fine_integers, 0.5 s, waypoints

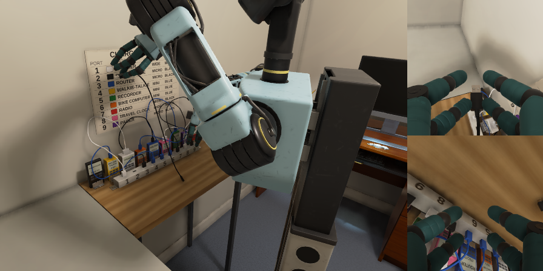R 361 -252 113, 20 9 -97, -38 92 1, 27, tips 19 -22 131, 19 22 131, -19 22 131, -19 -22 131. L 473 33 442, 60 50 -63, 75 -63 20, 17, tips 19 16 131, 19 -17 131, -19 -11 130, -19 16 131. Base. Camera 10 636 579, 29 -86 -42, -94 -34 5
36061,-25159,11278,-5677,28655,736,2732,1857,-2172,13083,1857,2180,13115,-1857,2230,13145,-1857,-2194,13115,47287,3257,44210,-23716,-12363,-12529,1687,1865,1627,13116,1857,-1680,13115,-1857,-1131,12961,-1857,1624,13088,0,0,0

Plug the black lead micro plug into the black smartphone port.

35703,-13860,8129,-7611,26599,1521,2746,1856,-2171,13086,1857,2171,13119,-1857,2240,13140,-1857,-2204,13109,47036,1450,48603,-23713,-12355,-12581,1699,1865,1605,13125,1857,-1676,13158,-1557,-145,12564,-2357,712,12781,-3,0,1
